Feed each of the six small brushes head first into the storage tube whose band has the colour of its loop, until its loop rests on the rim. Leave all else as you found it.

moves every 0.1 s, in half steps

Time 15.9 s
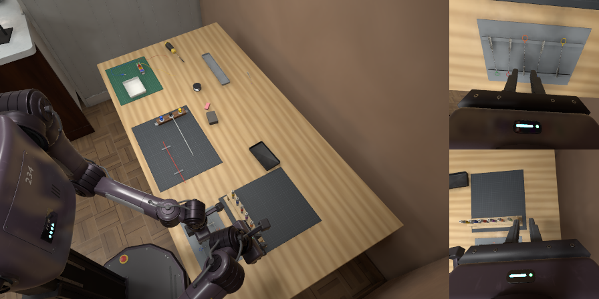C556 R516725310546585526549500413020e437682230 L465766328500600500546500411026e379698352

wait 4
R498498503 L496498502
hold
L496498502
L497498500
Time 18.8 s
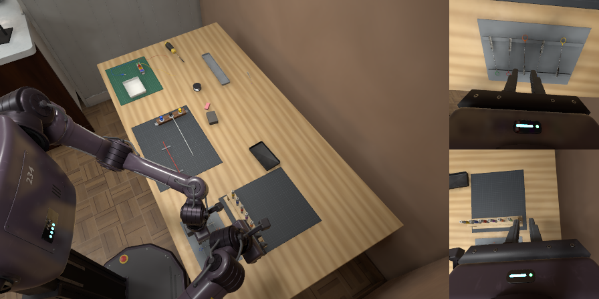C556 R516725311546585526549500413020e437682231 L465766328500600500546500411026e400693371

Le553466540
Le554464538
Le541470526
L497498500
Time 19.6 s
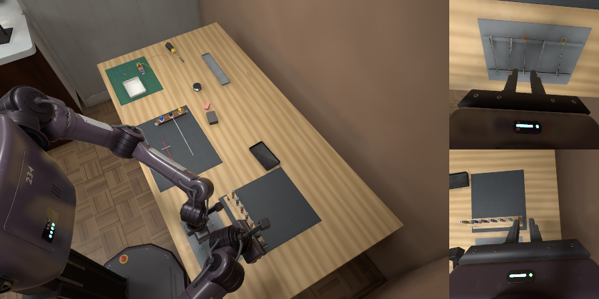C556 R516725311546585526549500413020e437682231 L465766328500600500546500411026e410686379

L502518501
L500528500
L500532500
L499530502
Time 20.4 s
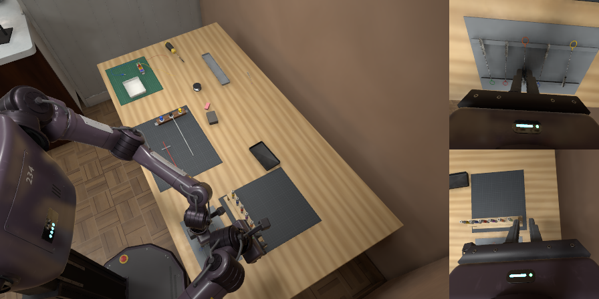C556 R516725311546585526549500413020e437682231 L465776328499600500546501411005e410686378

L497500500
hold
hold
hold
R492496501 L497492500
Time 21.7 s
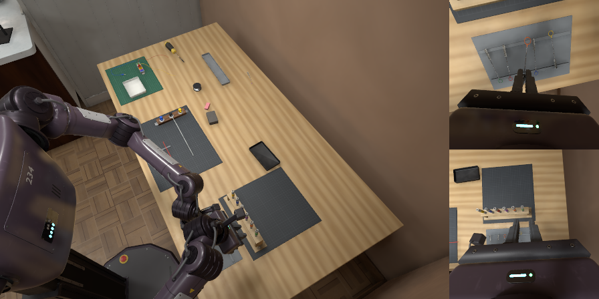C556 R501720316546585526549500413020e430688233 L465764328512599495520492402005e406683390

R460486513e489508512 L499496502494532485500
R471490508 L497500500495532484500
R481494506502498501500 L498500499495534484500
R489498502506500505500 L498498499495534484500
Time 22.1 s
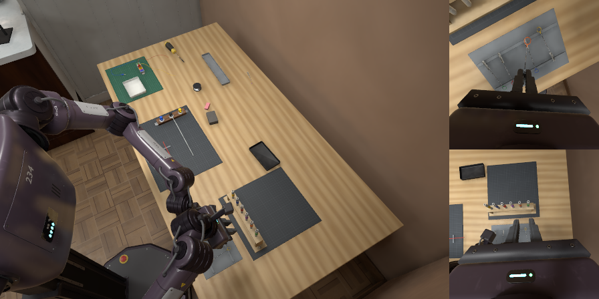C556 R494718319546585526549500413020e427689235 L465764329521597486494487401005e403679398

R496498499514500508500 L500498500495532484500
R498498499522500511500 L503494500495532484500
R498500496526502515500 L507486500495534484500
R498498499531502516500 L513474502495534484500
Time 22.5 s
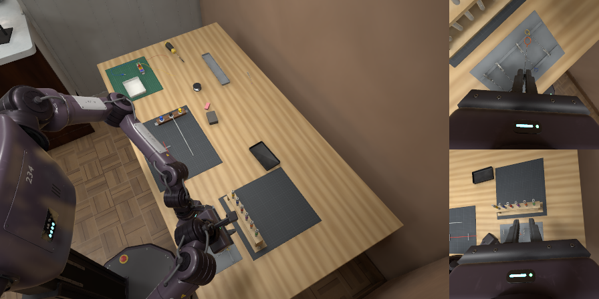C556 R493718319539584539548517414020e423691234 L466762329529592475464486408005e400675405

R498498499531500516500 L521462506495532484500
R498498499531502516500 L525452507495532484500
R498500499530502517500 L530446507495532484500
R497500498530500517500 L532446507495532486500
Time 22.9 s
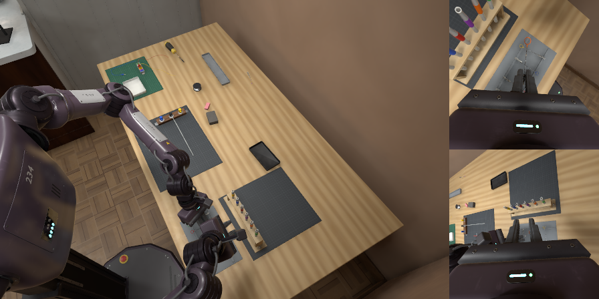C556 R493718319531578555544540420020e419693233 L471754330532588465443488419005e401669410

R498498499531500516500 L534446508495534486500e518468516
R498498499531502516500 L532444507495534484500e518468516
R498498499529502515500 L532444507495532484500
R498498499529502515500 L527450508496532485500
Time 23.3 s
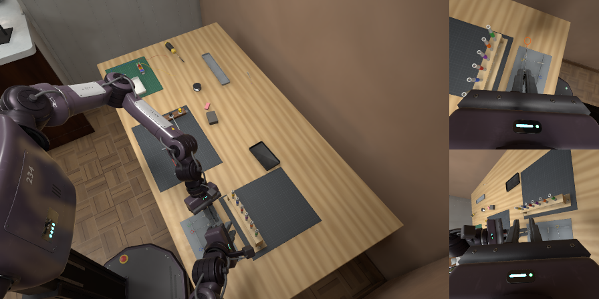C556 R493718319521564573536565433020e416694233 L480740332532582452421495439005e404663414

R497500498526502515500 L524458505495530486500
R497500498520500510500 L515472504496522489500
R498498499512500507500 L509482502498512493500
L503490500500506497500
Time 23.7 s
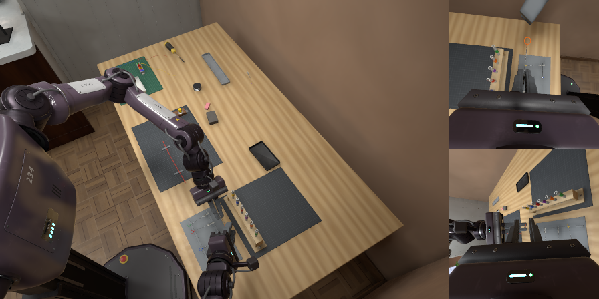C556 R493718319517554583529577444020e414694233 L484734333529578445412500453005e405660415

R498498499502500501500 L500496500
hold
hold
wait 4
R498500496 L498498496
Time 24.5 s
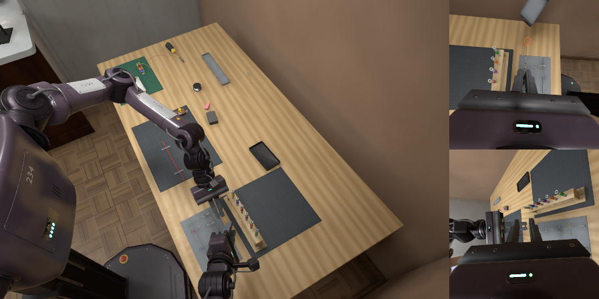C556 R493718319516553583529578444020e414694233 L484733333529578444411500454005e405659415

hold
hold
hold
R494504505
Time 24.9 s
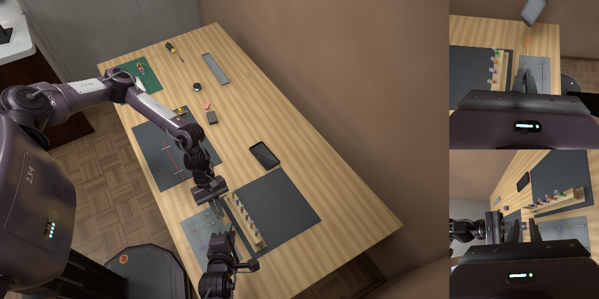C556 R493718319516553583529578444020e414694233 L484733333529578444411500454005e406659415

R492510511503500500500
R489514514504500501500
R488516516504500501480
R490514513504500501500
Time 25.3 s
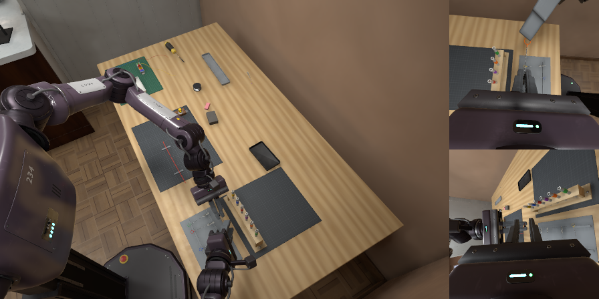C556 R491722322516551584529580447020e412695235 L484733333529578444411500454005e406659415

R492508507
L498500499
hold
hold
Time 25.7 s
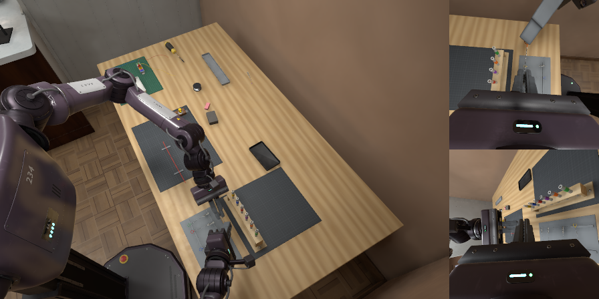C556 R491723323516551585528580447001e411696235 L484733333529578444411500454005e406660415

hold
hold
L497498500500500500521
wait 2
R498500499
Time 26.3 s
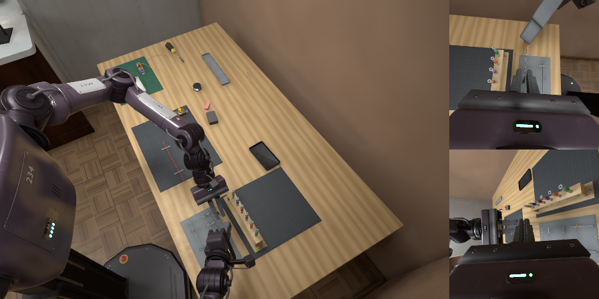C556 R491723323516551585528580447001e411696235 L484733333529578444411500454010e405659415

hold
R498498499
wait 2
L498496503
L494494511
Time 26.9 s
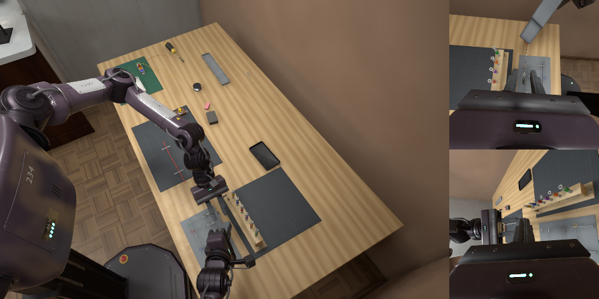C556 R491723323516551585528580447001e412696235 L484733334529578444411500454026e405659415

R504498498497500498500 L488496536501504498500
R516500499489498494500 L481502571504510498500
R539502502480498490500 L480510593510520497500
R568504504474496485500 L486518592515528496500
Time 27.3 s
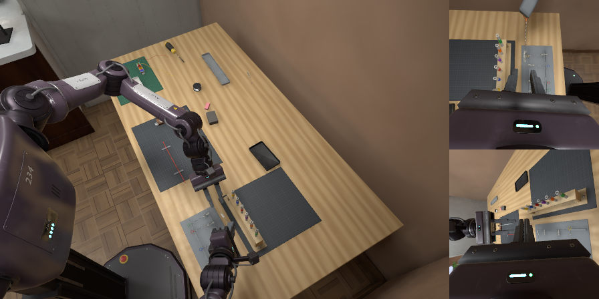C556 R495723323517557581532574441001e417694236 L481734347526580445408503461026e401655420

R586504502468496483500 L489524577516532495500
R592504502468496483500 L493522560516532495500
R574502501474496485500 L493516540514526498500
R544500498483498490500 L493510522511518498500
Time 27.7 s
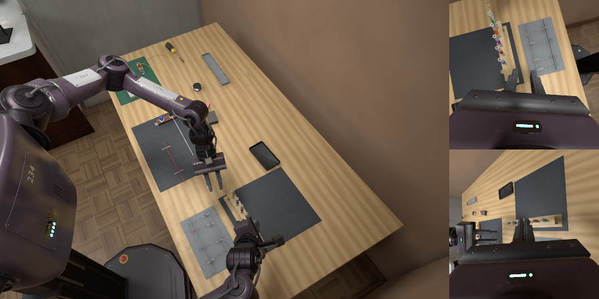C556 R514724324522571567542555428001e434686240 L480739362516585450402509484026e402652420

R520498497490500493500 L493504510507510498500
L494500501503504500500
R498498499
hold
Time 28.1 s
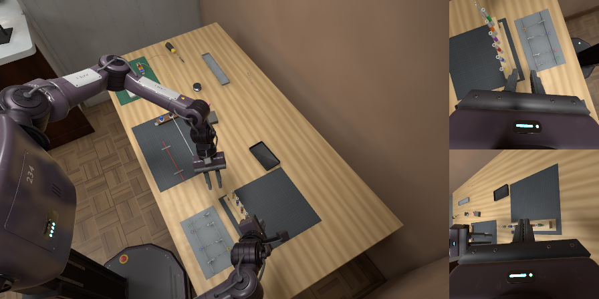C556 R517724324524573564544550426001e436685241 L479740363514586452401510489026e403651420

R501498498500500500500
R500498497
hold
hold
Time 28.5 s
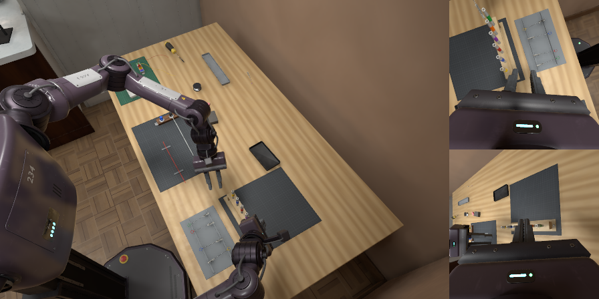C556 R518724324524573564544550426001e436685241 L479740363514586452401510489026e404651420

hold
hold
hold
R498508499
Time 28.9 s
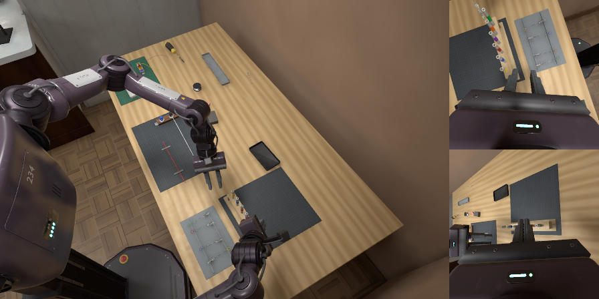C556 R517724324524573564544550426001e436685241 L479740363514586452401510489026e403651420

R498514499
R497514498
R498510496
R498506496
